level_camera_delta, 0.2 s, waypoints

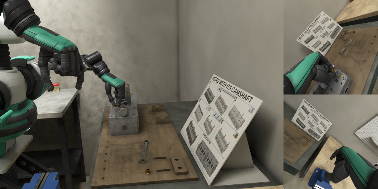R -181 125 589, 0 100 0, 100 0 7, 30, tips 15 16 125, 15 78 126, 6 44 74, -10 40 66, -22 39 59. L -126 333 1116, 4 100 -1, -90 4 43, 0, tips 18 -36 124, 16 -59 126, 7 -43 70, -10 -40 62, -21 -40 56. Base. Camera 1341, -1 26 97, 100 5 0

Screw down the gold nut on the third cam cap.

R501500499500500500501t500500500m500500500r500500500l500500500 L501499499499550500499t497488496i502513495m500500497r500500497l500501499 B500500500
